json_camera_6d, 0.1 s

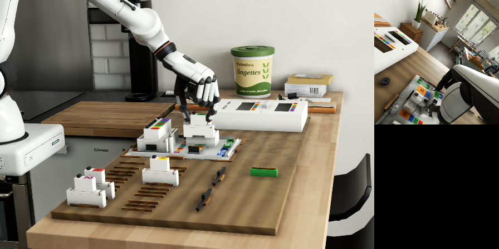R 33 -26 1784, 5 97 26, 97 2 -25, 23, tips 22 36 176, 22 96 178, 9 64 89, -14 61 79, -31 59 72. Base. Camera 544, -4 -97 -25
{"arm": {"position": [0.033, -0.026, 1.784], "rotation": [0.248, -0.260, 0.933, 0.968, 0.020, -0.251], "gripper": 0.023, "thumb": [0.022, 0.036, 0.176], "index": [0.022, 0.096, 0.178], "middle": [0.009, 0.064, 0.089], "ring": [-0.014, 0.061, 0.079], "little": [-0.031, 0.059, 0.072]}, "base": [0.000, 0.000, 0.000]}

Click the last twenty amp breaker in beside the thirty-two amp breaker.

{"arm": {"position": [0.032, -0.026, 1.782], "rotation": [0.248, -0.261, 0.933, 0.968, 0.021, -0.252], "gripper": 0.007, "thumb": [0.023, 0.057, 0.170], "index": [0.025, 0.074, 0.172], "middle": [0.009, 0.063, 0.089], "ring": [-0.014, 0.061, 0.079], "little": [-0.031, 0.059, 0.072]}, "base": [0.000, 0.000, 0.000]}
